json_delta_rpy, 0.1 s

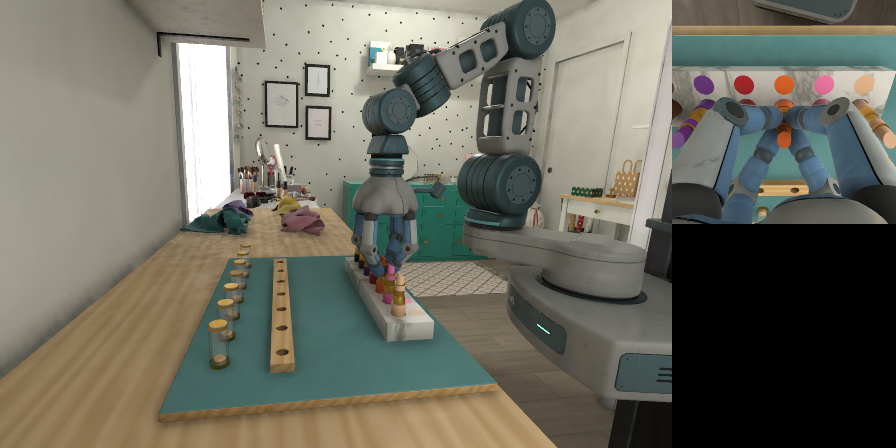R 411 -10 89, -1 0 -100, 54 84 0, 9, tips 0 -15 157, 15 0 157, 0 13 157, -14 0 157. Base. Camera 466 597 282, 5 -98 -20, -100 -5 2

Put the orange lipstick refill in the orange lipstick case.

{"arm": {"position": {"x": 0.3, "y": 0.2, "z": 1.5}, "grip": 0.00, "thumb": {"thumb_x": 0.0, "thumb_y": -5.1, "thumb_z": 2.7}, "index": {"index_x": 7.5, "index_y": 0.0, "index_z": 4.4}, "middle": {"middle_x": 0.0, "middle_y": 7.9, "middle_z": 5.8}, "ring": {"ring_x": -6.0, "ring_y": 0.0, "ring_z": 3.7}}}
